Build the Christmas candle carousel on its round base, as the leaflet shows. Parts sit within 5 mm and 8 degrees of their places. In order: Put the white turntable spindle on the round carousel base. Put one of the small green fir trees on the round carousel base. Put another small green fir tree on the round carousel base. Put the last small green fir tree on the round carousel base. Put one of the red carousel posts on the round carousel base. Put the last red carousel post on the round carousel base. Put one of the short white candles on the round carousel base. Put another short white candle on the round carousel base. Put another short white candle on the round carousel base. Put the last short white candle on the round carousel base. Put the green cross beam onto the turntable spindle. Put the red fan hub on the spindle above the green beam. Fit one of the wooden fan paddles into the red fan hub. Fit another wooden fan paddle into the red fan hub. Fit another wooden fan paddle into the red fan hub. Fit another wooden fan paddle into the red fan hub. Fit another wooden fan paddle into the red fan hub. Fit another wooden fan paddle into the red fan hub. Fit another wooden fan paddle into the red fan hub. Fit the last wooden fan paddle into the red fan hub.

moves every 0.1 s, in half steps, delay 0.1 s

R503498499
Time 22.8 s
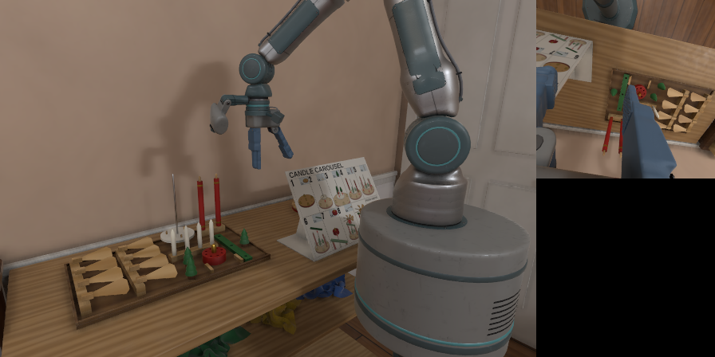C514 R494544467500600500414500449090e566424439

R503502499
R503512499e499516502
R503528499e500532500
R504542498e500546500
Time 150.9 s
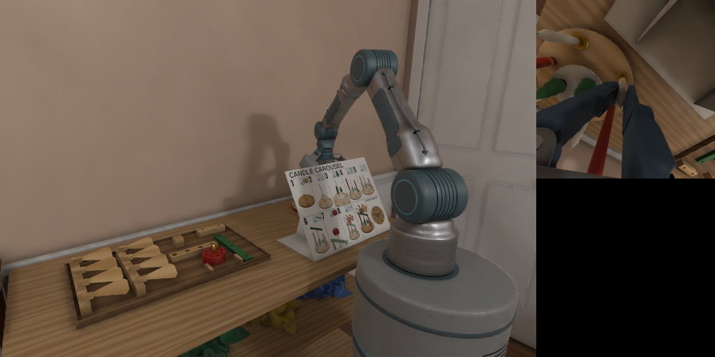C514 R558594572500600501453501412012e578477494

R494506501
R497506499
R501504497
R501506497
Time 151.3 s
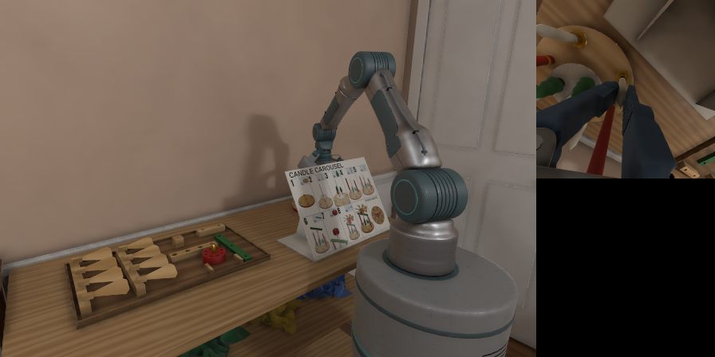C514 R558595572501600500453501412012e577478495

R501508497
R499510498
R499512498
R499514498
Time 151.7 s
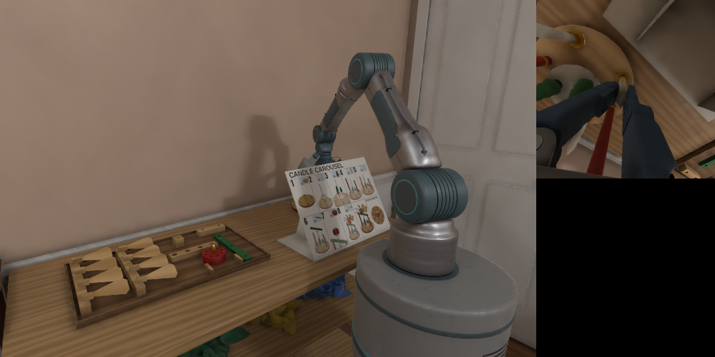C514 R558598572501600501453501412012e576479497

R501516497
R500516496
R500510496
hold
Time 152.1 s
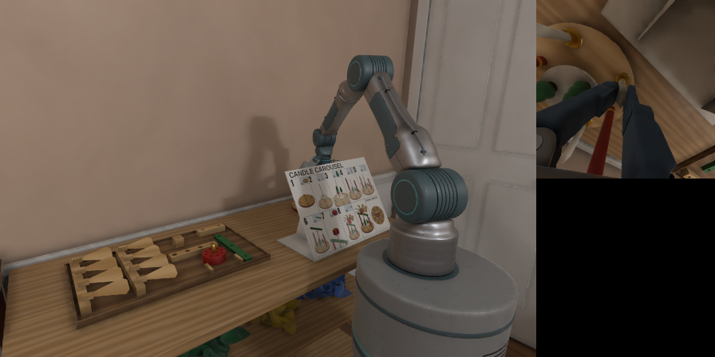C514 R558601572501600501453501412012e576480498

hold
R499502498498500501528
hold
hold
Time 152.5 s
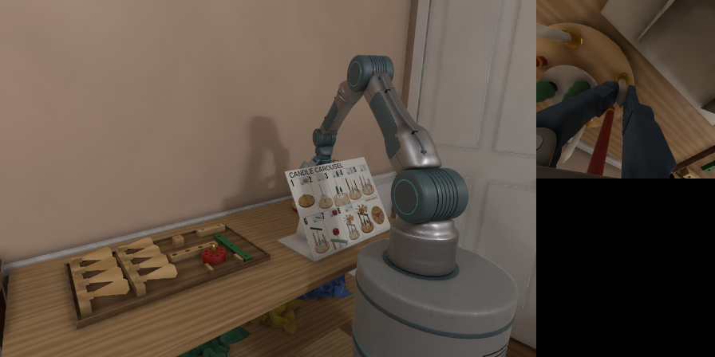C514 R558601572500600500453500412024e576480498

hold
hold
hold
R500486496
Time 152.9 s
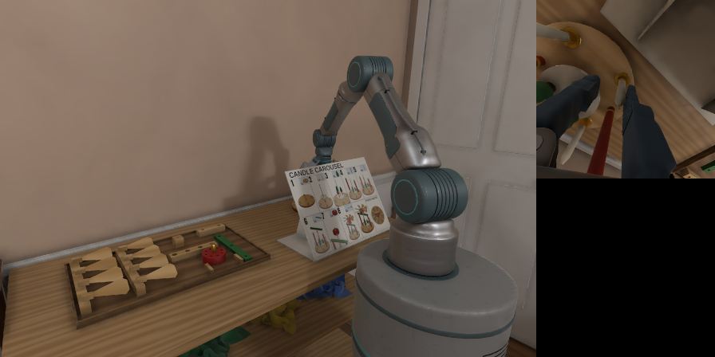C514 R558601572500600500453500412041e576480498

R499466494
R487444489500504500500
R468432479500510500500
R442442465497516499500
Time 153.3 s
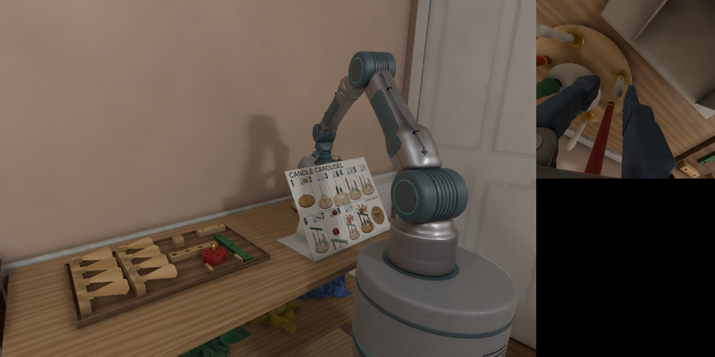C514 R555592570500600500450500413041e576476493

R420468449496522500500
R405492441496524500500
R401502437496522501500
R402506436496518501500
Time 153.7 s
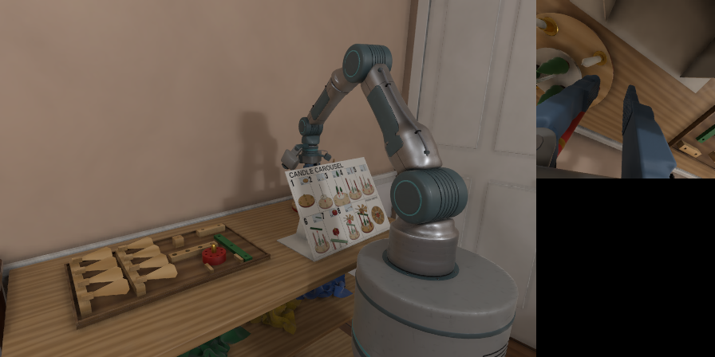C514 R537589560500600497437498422041e569474488

R404510437497514503500
R406514436495512504500
R406516434496508504500
R408520434496506504500
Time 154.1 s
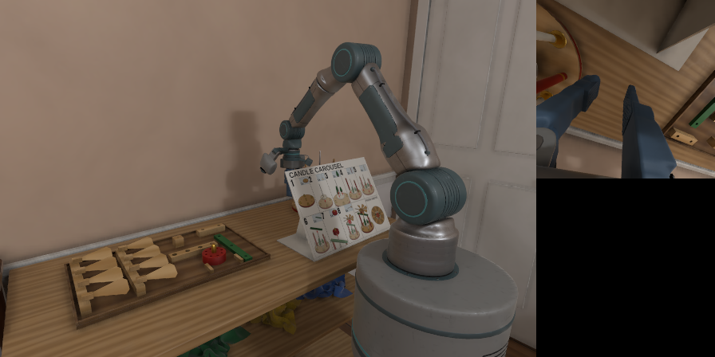C514 R518592547499600495431495428041e560474484

R409522433
R411522431499502504500
R413524429497502503500
R417524425497504503500
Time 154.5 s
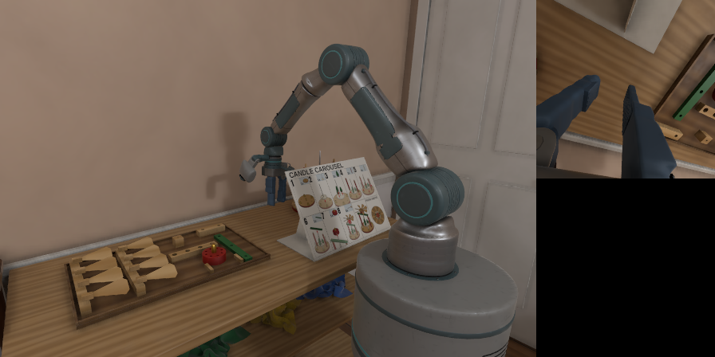C514 R500597534497600494429494429041e551476480

R422524422499504504500
R425522419497506506500
R427522416498508506500
R430522413499508504500
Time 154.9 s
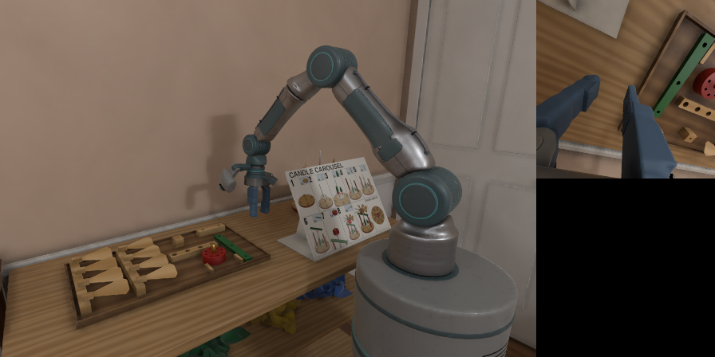C514 R484602518495600492427491433041e542478474

R432522410499510504500
R439520410499510504500
R446518413499510504500
R454514424501510506500
